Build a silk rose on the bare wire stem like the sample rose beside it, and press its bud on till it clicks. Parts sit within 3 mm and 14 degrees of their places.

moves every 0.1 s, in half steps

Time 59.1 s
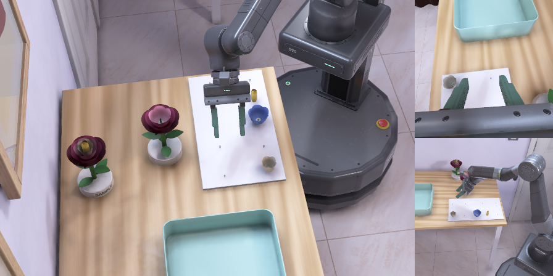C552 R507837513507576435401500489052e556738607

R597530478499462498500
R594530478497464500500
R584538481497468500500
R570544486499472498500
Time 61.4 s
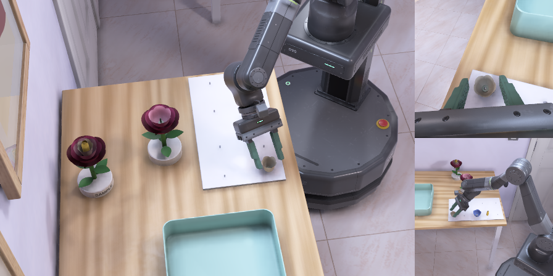C552 R530858507529575440410500456043e554746595

hold
hold
hold
R501500502500500500494
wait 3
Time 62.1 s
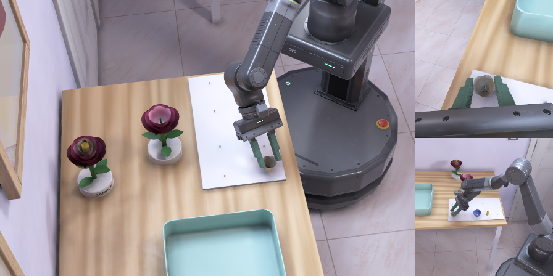C552 R530858508529575440410500456035e554746595

R501480502
R497460502
R482442506500502500500
R465434510500506500500
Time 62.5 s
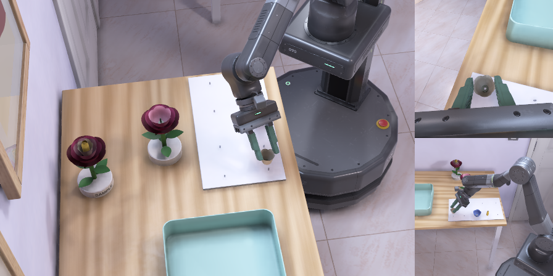C552 R528849508528575440409500457035e556744598

R441438518500512500500
R419446522500516500500
R408450525500516500500
R408450525498516501500
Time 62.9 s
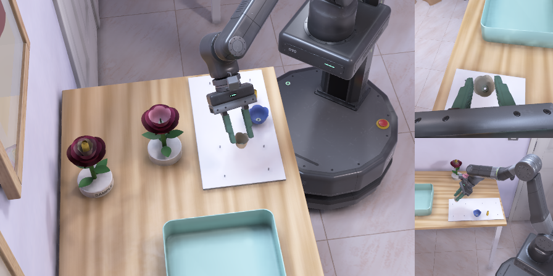C552 R510837513522575437405500468035e553741605

R410450524498516501500
R410450524500516500500
R408452525500518500500
R408452525500518500500
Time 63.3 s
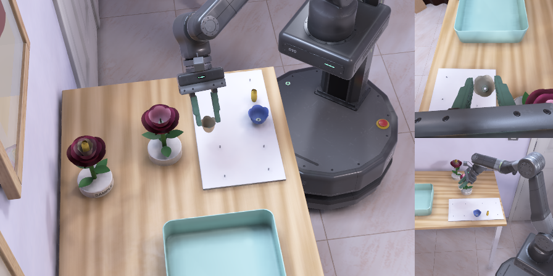C552 R490826518513574435402500480035e548741609

R410450524501516502500
R411452526500516500500
R413460524498516501500
R417472524498514501500
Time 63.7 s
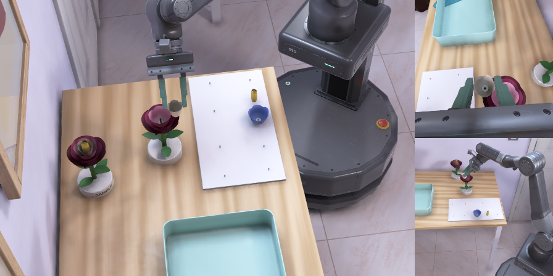C552 R472818522507575434400500491035e542742611

R436494519
R459508512
R481510505500502500500
hold
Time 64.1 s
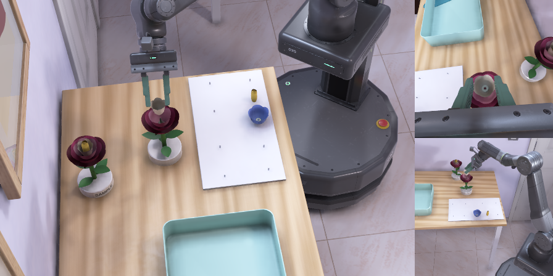C552 R462818525504574433400501494035e536746611

hold
hold
R503512500
R503524500
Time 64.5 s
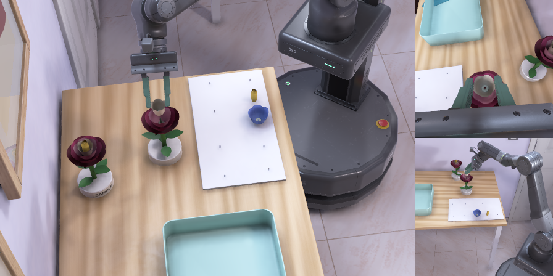C552 R462820525504574433400500495035e536746610

R503524500
R502518503
R502512503
R503510500
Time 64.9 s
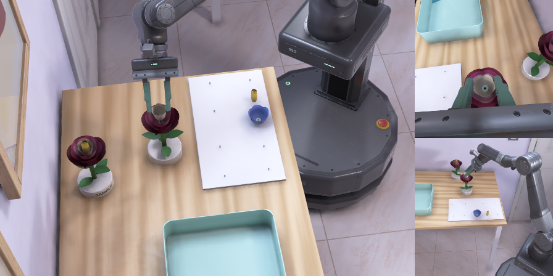C552 R462824525504574433400500495035e535747610

R503506500
hold
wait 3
R501504502
R501510502501500502511
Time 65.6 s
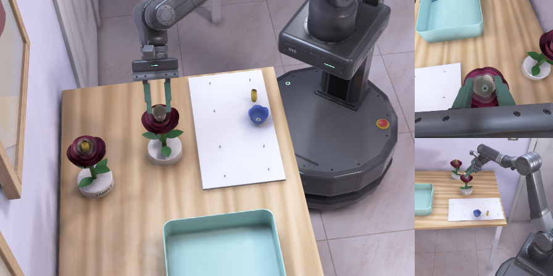C552 R462825525504575433400500494035e535747610

R503508500
R503502500
hold
hold
hold
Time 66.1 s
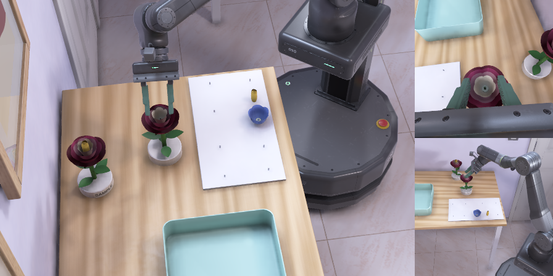C552 R462827525504575434400500494046e535747609

R504476502
R510460507500500500487
R538474526500504500500
R567504544500508500500
